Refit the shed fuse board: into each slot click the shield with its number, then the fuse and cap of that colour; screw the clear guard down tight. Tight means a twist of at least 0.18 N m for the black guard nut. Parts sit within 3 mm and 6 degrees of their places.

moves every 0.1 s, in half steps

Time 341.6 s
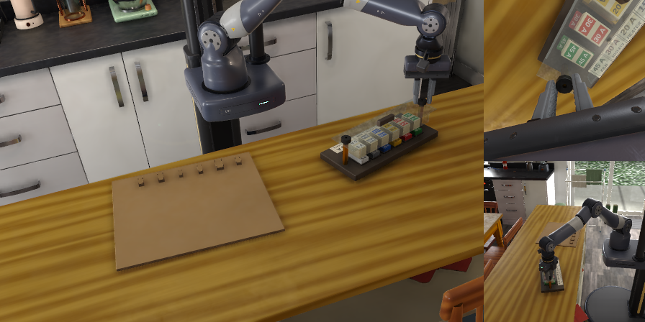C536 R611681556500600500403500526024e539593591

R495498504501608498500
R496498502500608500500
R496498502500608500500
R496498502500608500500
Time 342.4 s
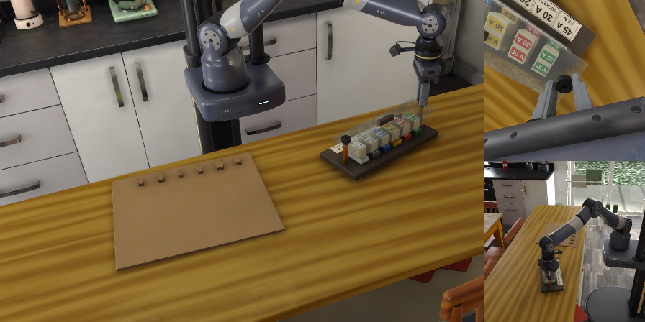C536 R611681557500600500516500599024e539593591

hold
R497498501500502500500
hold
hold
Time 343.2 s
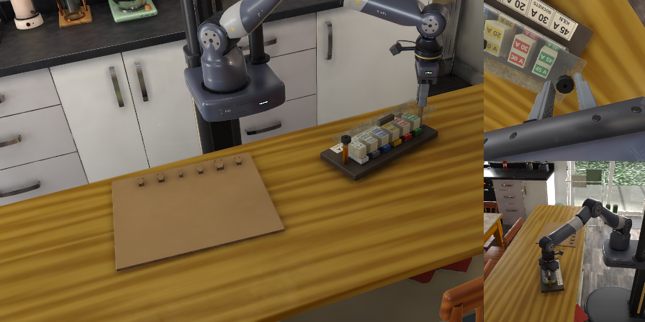C536 R610681557500600500521500598031e539593591

R497498501500496500500
R497498501500476500500
R497498501500454500500
R499498502500426500500
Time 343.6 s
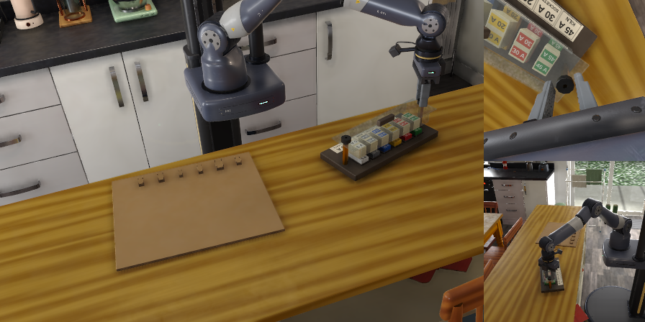C536 R610681557499600500502500600031e539593591

R499498502500404500500
R497498501500394500500
R497498501500392500500
R497498501500392500500
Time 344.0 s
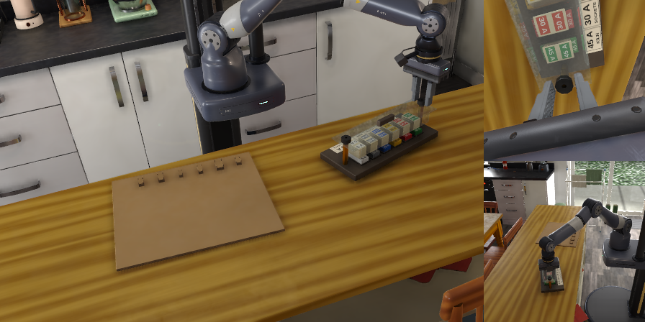C536 R611681557499600500432500573031e539593591

R497498501500392500500
R497498501500392500500
R499498502500394500500
R499498502500394500500
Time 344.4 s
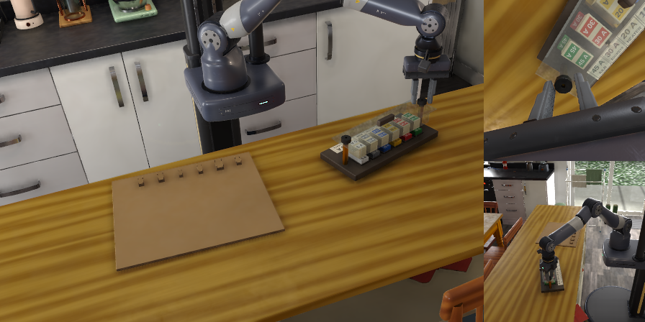C536 R611681557500600500400500500031e539593591

R497498501500392500500
R497498501500392500500
R497498501500392500500
R497498501500392500500
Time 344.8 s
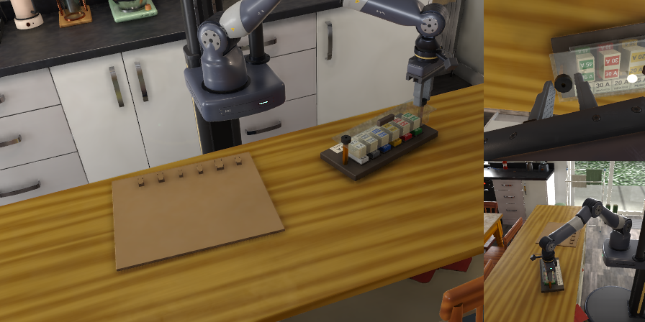C536 R611681557500600500433500426031e539593591

R497498501499394502500
R499498502499392502500
R498498503500392500500
R496498502500392500500
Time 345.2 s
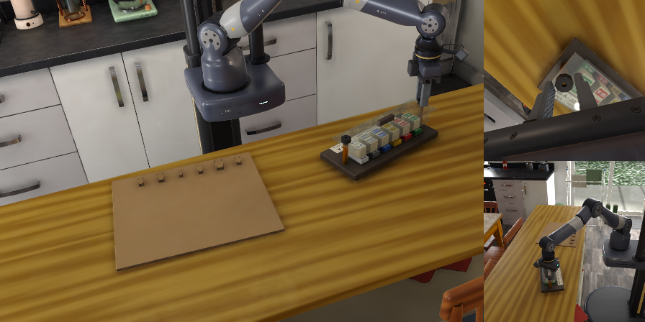C536 R611681557500600500508500400031e539593591

R497498501500392500500
R497498501500392500500
R497498501500392500500
R497498501500392500500
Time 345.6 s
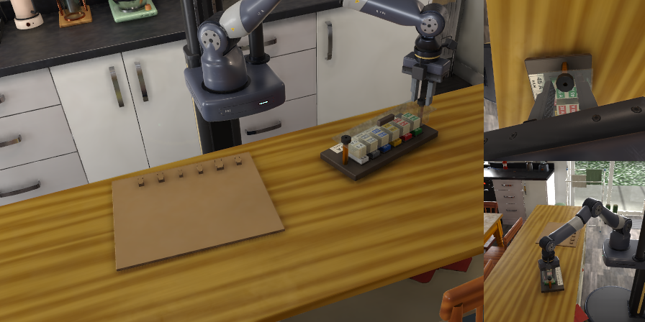C536 R610681557500600500579500438031e539593591

R497500501499394502500
R497498501499392502500
R499498502500392500500
R499498502500392500500
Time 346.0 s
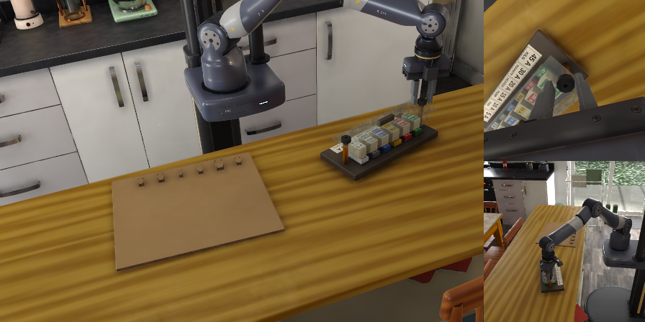C536 R611681557500600500599500515031e539593591

R497498501500396500500
R497498501500414500500
R497498501500440500500
R497498501500468500500
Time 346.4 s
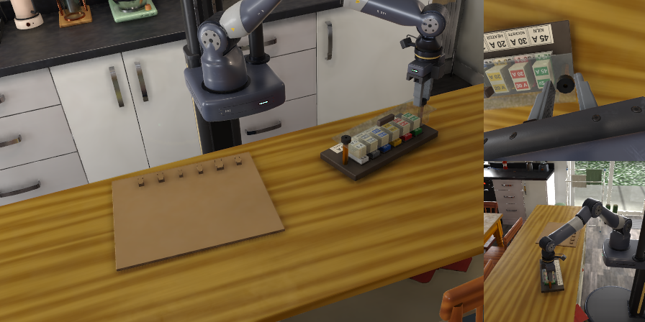C536 R610681557500600500570500572031e539593591

hold
hold
R499498502500500500469
hold
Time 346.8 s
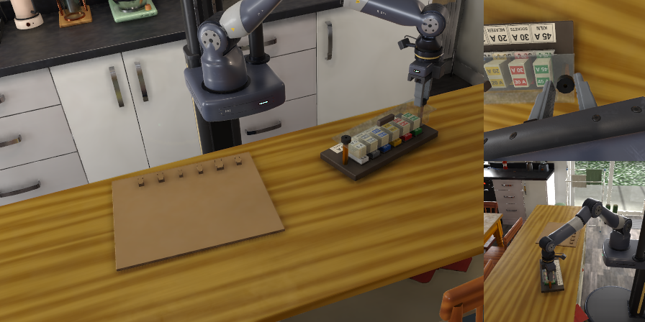C536 R611681557499600500567500575026e539593591

hold
hold
R496498499500504500500
R496498499500524500500
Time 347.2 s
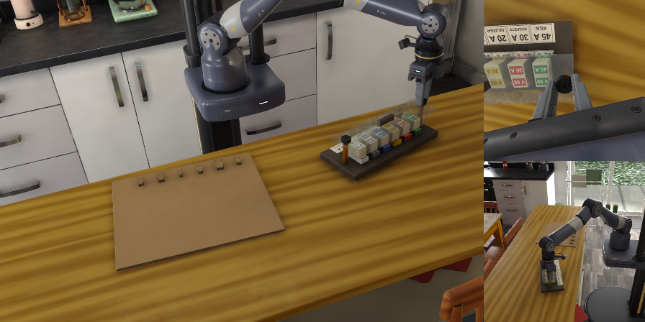C536 R611681557499600500567500574023e539593591

R496498499498548499500
R496498499498574499500
R496498499500596500500
R496498499500606500500
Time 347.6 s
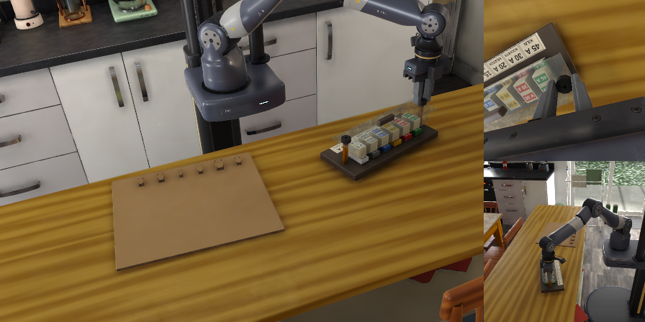C536 R611681557500600500595500531023e539593591

R496498499500610500500
R496498499500610500500
R496498499501608498500
R494498498501610498500
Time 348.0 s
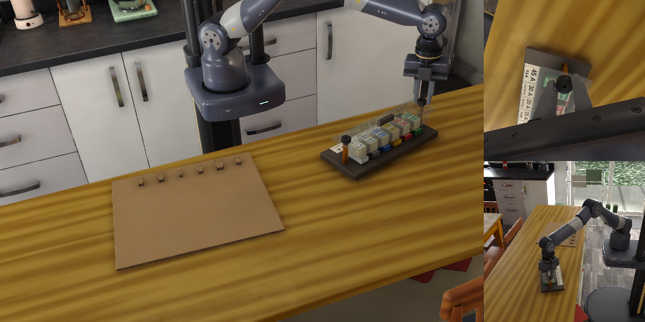C536 R611681557500600500587500451023e539593591

R494498498500610500500
R493498500500608500500
R493498500500608500500
R493498500500610500500
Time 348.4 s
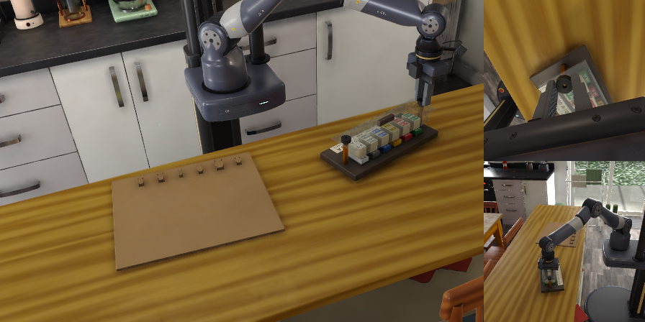C536 R611681557501600501524500403023e539593591

R493498500500608500500
R493498500500608500500
R492498502500608500500
R492498502500610500500
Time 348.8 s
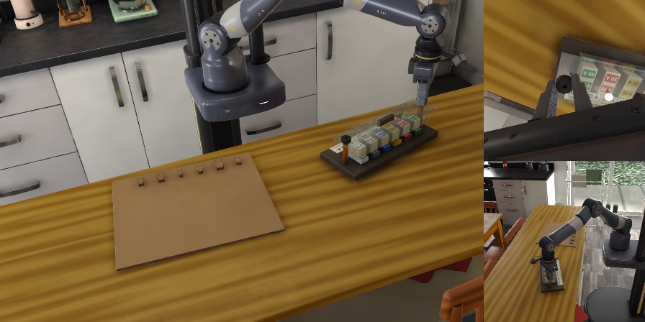C536 R611681557501600500445500416023e539593591

R492498502502610501500
R493498503502610501500
R493498503502608501500
R493498503502608501500
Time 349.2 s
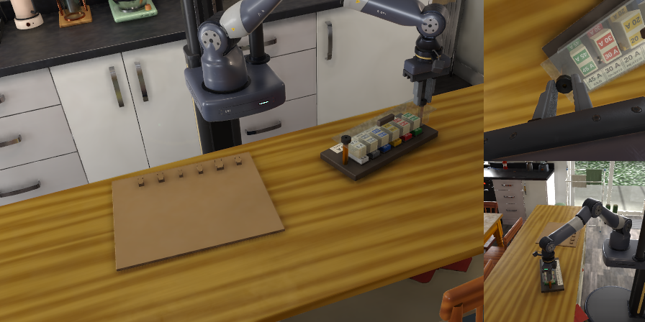C536 R611681556500600499402500483023e539593591

R493498503501610498500
R495498504501608498500
R495498504501606498500
R496498502501586498500
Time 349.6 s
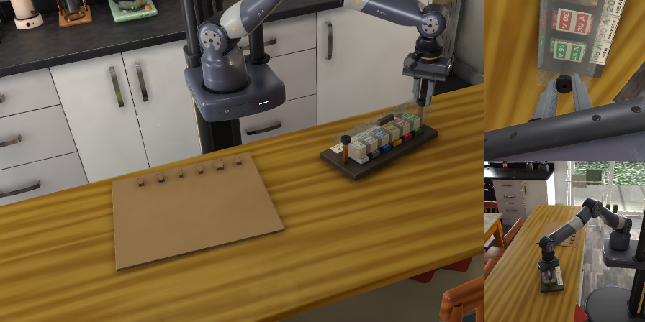C536 R611681557500600500420500560023e539593591

R496498502501562498500
R496498502500534500500
R496498502500514500500
hold
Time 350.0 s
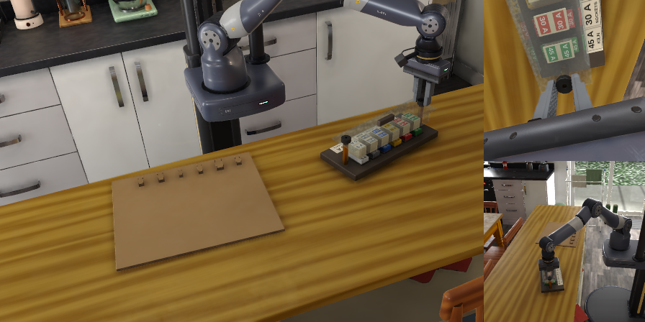C536 R611681557500600500439500580023e539593591

hold
R496498502500528500500
R496498502500552500500
R496498502500540500500
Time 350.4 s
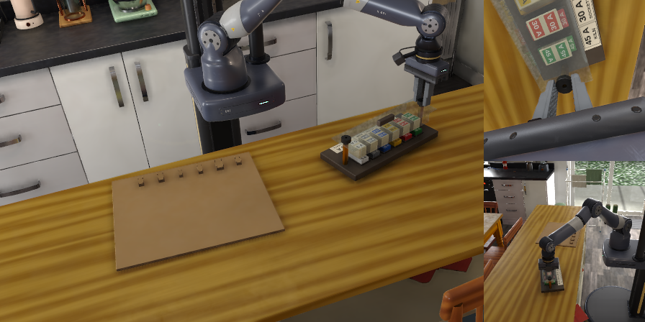C536 R611681557500600500455500589023e539593591

hold
hold
R496498502500504500510
R496498502500504500509
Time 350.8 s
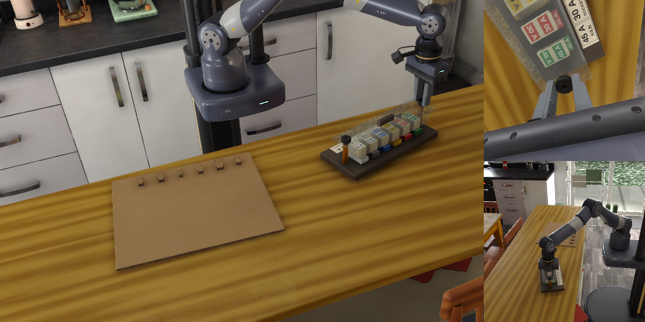C536 R610681557500600500460500592028e539593591

hold
hold
R499496502
R496482502
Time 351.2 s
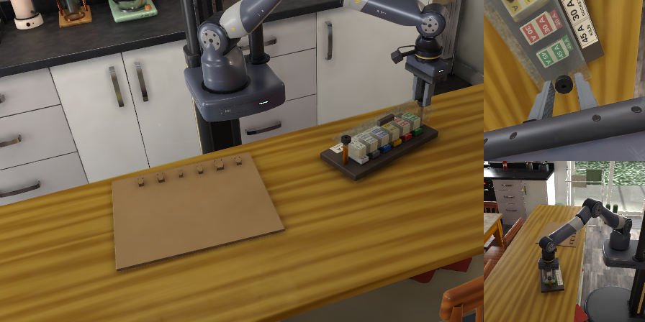C536 R610681557499600500462500592032e539593591

R492466504500500500540
R475446512500498500540
R460434521500498500540
R450428529500498500539
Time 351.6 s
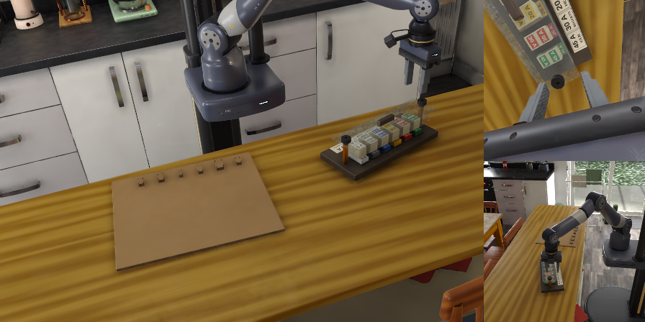C536 R604669560500600500461500592054e534585594

R446428531500498500500
R451438528500498500500
R459452523500498500500
R470472516
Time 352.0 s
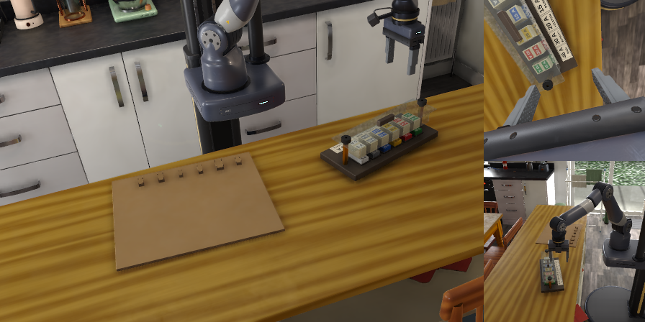C536 R595657566500600500459501591080e523573600

R479486510
R489496505
hold
hold
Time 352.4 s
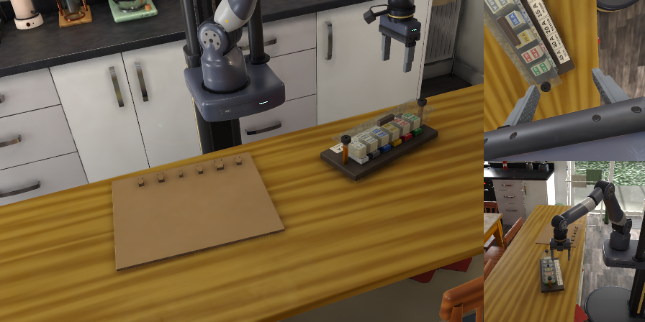C536 R593656567500600500459500591080e521571601

R497498501
hold
hold
hold
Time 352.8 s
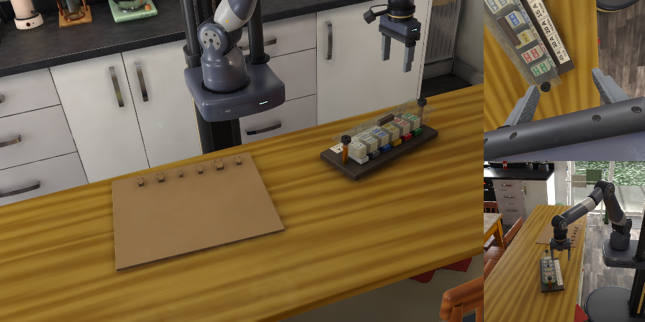C536 R593656567500600500459500591080e521571601

hold
hold
hold
hold
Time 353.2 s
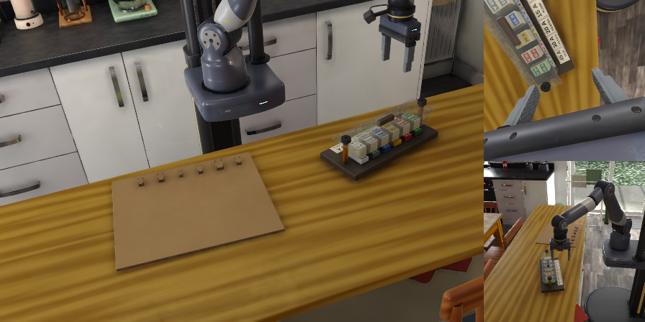C536 R593656567500600500459500591080e521571601

done
